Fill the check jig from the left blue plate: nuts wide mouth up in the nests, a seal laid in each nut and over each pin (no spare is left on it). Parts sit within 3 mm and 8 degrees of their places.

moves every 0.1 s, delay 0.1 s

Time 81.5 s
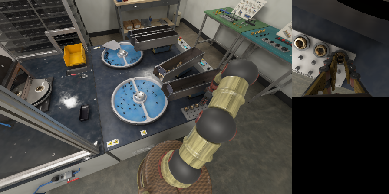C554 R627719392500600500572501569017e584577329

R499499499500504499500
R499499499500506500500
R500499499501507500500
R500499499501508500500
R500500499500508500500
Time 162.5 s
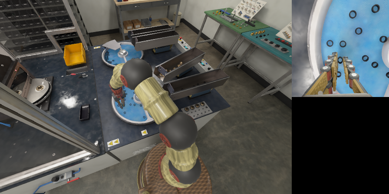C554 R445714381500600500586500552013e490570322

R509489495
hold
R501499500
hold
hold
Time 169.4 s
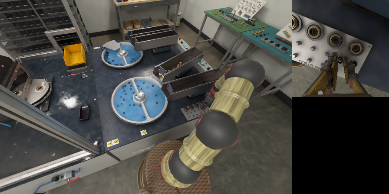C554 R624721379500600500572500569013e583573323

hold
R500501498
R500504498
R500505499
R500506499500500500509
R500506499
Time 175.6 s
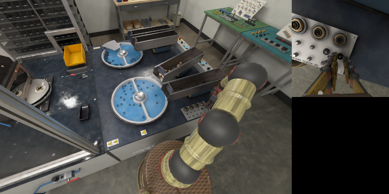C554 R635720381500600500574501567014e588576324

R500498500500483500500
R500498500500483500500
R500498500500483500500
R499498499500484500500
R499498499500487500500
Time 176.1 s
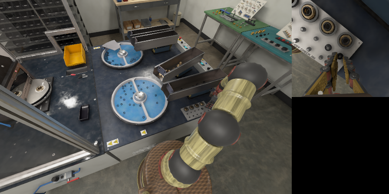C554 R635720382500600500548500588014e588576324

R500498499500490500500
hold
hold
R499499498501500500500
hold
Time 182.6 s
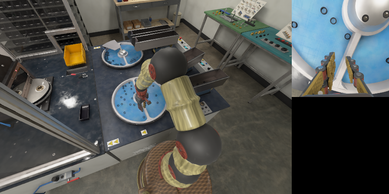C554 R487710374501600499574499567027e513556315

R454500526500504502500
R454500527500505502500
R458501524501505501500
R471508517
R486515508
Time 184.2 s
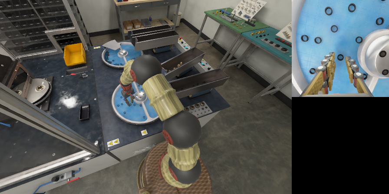C554 R461716389500600500580500561027e498570327

R502510500
R501511500
R501508499
hold
hold
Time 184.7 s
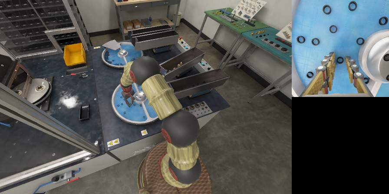C554 R461721389500600500580500561027e497572329

hold
R501499500500500500486
R501499500
hold
hold
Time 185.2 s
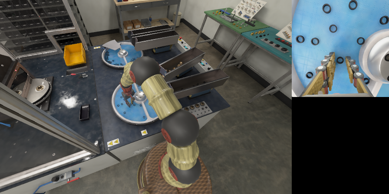C554 R461721389500600500580500561027e497573329

hold
hold
hold
hold
R501496499500500500497
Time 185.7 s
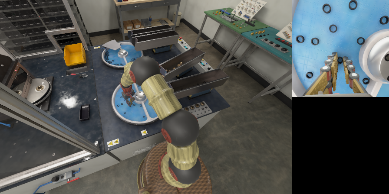C554 R461721389500600500580500561013e497573329

R502486499
R503475498
R508473495
R512479492
R509489494
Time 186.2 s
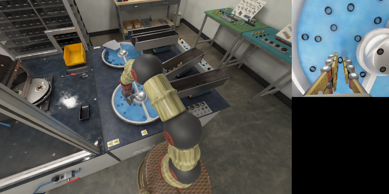C554 R463713388500600500580500561011e499567325

hold
R501499500
hold
hold
hold
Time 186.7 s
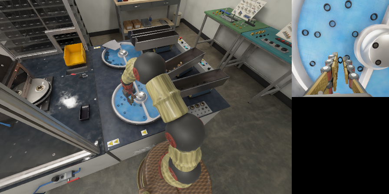C554 R464711387500600500580500561011e501565323

R502497498
hold
hold
hold
R514498492
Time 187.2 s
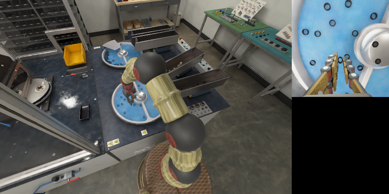C554 R465710387500600500580500561011e501565323

R529497484
R541497478500499501500
R547497474
R548497473500499500500
R548498473
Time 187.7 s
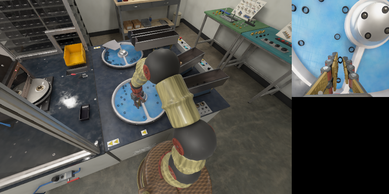C554 R483710377499600500579501561011e509559318

R548498474500499499500
R548498474
R549498475499498499500
R551499477
R552499481
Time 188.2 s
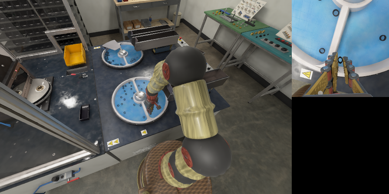C554 R509710363499600500577501563011e522552310

R553499484500499499500
R554500488
R554500493500499499500
R554501498499498499500
R555502503
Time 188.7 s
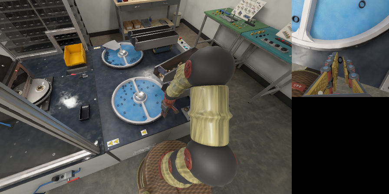C554 R537710357498600501576501565011e536549305

R555502507500499498500
R554502511500499498500
R553503513500499498500
R553503516500499498500
R553503516500499499500
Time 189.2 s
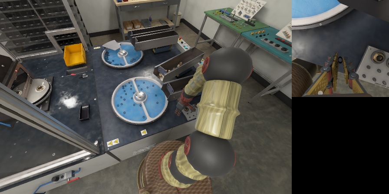C554 R566712361499600500575501566011e550552309

R552503516500499499500
R552503516
R552502516501499498500
R552502516501498498500
R552503516
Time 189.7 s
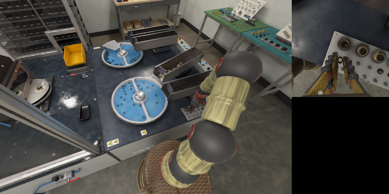C554 R594715370499600500573501568011e565559315

R551503516500499499500
R546505514500499499500
R529509509
R510514502
R500509500
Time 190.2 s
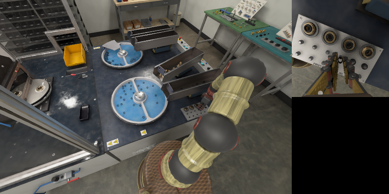C554 R615719376499600500572501569011e577568321

hold
hold
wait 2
R500499499
R499499499
R498500499
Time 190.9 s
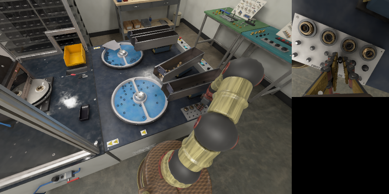C554 R616721376500600500572500569011e579570322

hold
hold
hold
R500501499
R500503499
R500506499
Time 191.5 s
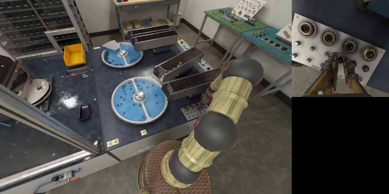C554 R616722377500600500572500569011e579570323

R499507499500500500510
R499506499
hold
hold
hold
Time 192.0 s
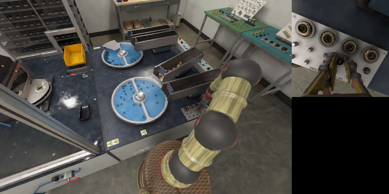C554 R616724377500600500572500569021e579572324

hold
hold
hold
hold
R498484498
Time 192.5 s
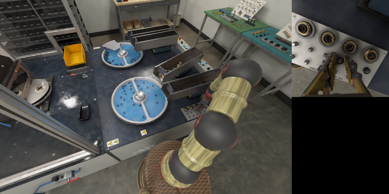C554 R616724377500600500572500569021e579572323

R494470497500500500505
R479469493500503500500
R462479486500506500500
R452488484500508500500
R448493484500508500500
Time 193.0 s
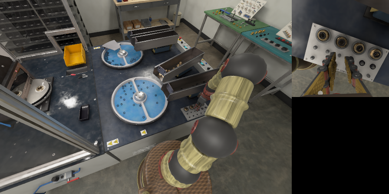C554 R604713373500600501576499565022e571562318

R448496484500508501500
R448497483499508501500
R448496483499509501500
R447496482500509501500
R447496482500508501500
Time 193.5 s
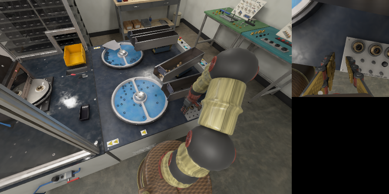C554 R576711365501600500586500552027e557555312

R447496483500508501500
R447497485500508501500
R447497487500509501500
R446497492500509501500
R445497496500509502500
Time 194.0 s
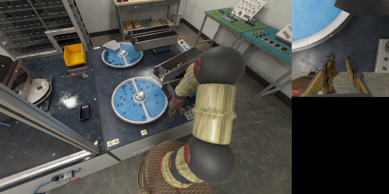C554 R547710358501600500593499537027e542550306

R445497501500509502500
R446497506500509502500
R447497512500509501500
R448497517500509501500
R449497521500509502500
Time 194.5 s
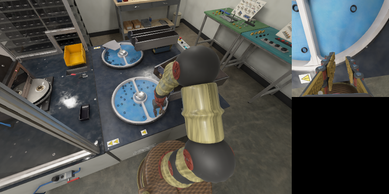C554 R517709361502600500598498521027e528550307

R451498524500508502500
R453498527500508502500
R453498529500508502500
R454498530500509501500
R454497530500509501500
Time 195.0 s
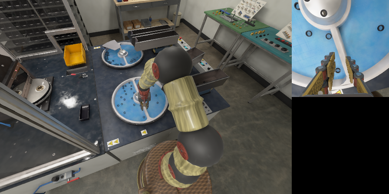C554 R491709375501600500600499505027e516555315

R454498529501508501500
R458500527501508501500
R471508519501506502500
R485514511
R496510504
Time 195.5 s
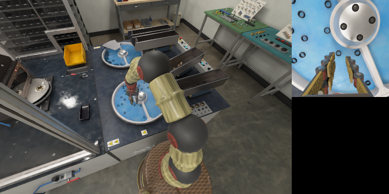C554 R471711387501600500600499491027e505564323

R500502501
hold
R501499499500500500500
hold
hold
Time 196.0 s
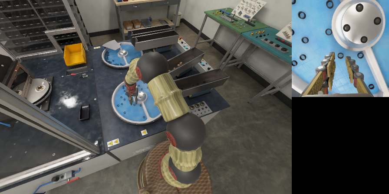C554 R470714388500600500600500492027e503566325

hold
hold
R503497499
hold
hold
hold
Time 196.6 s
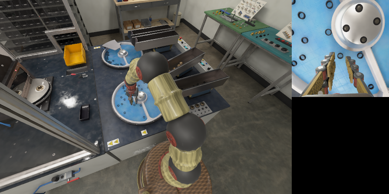C554 R470713388500600500600500492027e503566325

R501507499
R502515499
R502518499
R501513500
R501506499
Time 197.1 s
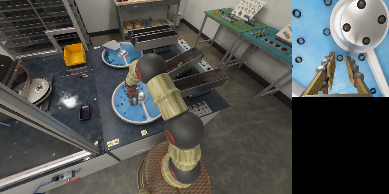C554 R470719388500600500600500492027e502569328

hold
hold
R501499500500500500486
R501499500
hold
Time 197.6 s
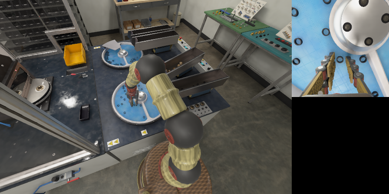C554 R470721388500600500600500492027e501570329

hold
hold
hold
R501496499
R502485499
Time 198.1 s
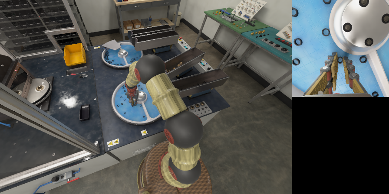C554 R470721388500600500600500492013e501570328

R504474498500500500497
R508473494500500500508
R511480491
R508489494
hold
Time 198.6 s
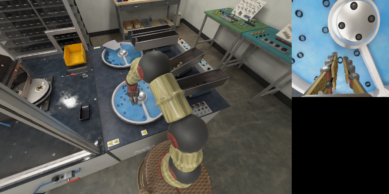C554 R473711386500600500600500492013e505563323

R501499500500500500490
hold
hold
hold
R502498499500500500505
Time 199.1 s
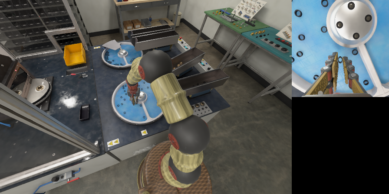C554 R473711386500600500600500492010e505563322

R501499499500500500512
hold
hold
hold
hold
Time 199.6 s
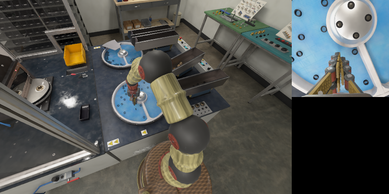C554 R473711386500600500600500492001e505563323

hold
hold
hold
hold
R490499507500503500514
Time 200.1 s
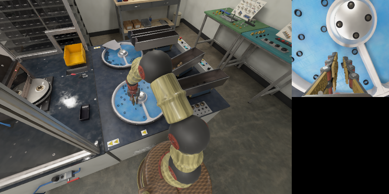C554 R473711386500600500600500492012e505563323

R477499515500506500500
R465499523500507500500
R459499527500509500500
R459499528500510500500
R462501525501510501500
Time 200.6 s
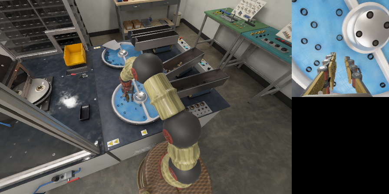C554 R459711395501600500598499481026e498570328

R474508517501507501500
R488514508
R497510502
hold
hold
